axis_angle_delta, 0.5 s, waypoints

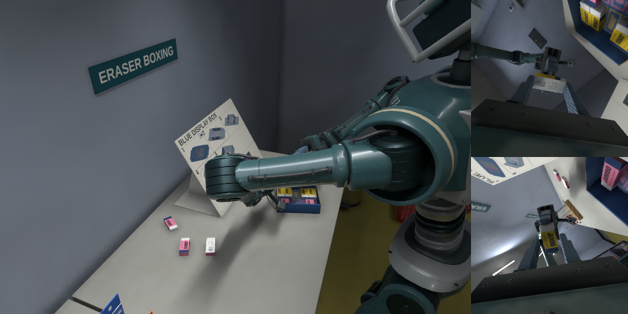R 409 -15 163, 0 100 1, -50 1 -87, 41. L 410 16 164, 0 -100 -1, 87 1 -50, 59. Base. Camera -110 785 728, 62 -61 -50, -71 -70 -3

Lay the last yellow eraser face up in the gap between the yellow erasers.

right position: 0.0 0.8 0.0; rotation: -0.42 0.07 -0.90 0.1
left position: 0.0 0.0 0.1; rotation: 0.50 0.23 0.84 0.9; gripper: 5.7
base: 0.0 0.0 0.0
